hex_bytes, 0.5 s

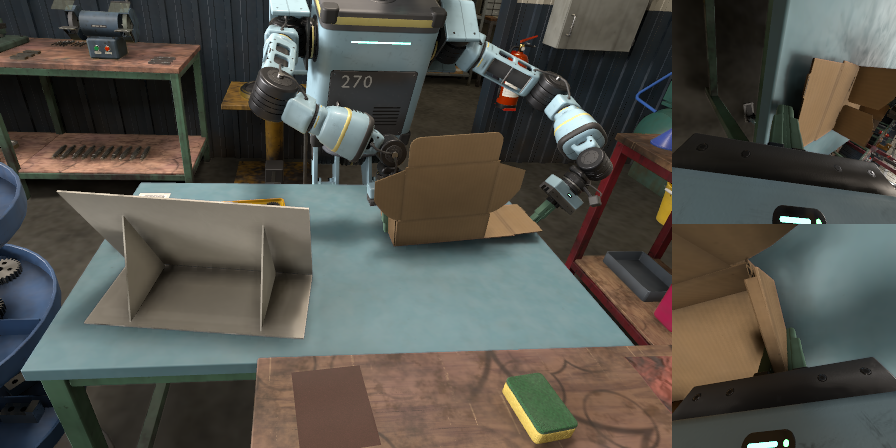R 178 610 965, 10 99 -13, -99 9 -12, 9. L 591 602 1025, -60 78 -14, -79 -61 -4, 0. Base. Camera 627, 3 53 84, 100 -6 0

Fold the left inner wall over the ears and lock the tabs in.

8027F27FF81480B819FFF831AC979581380D7F8E1B800800800
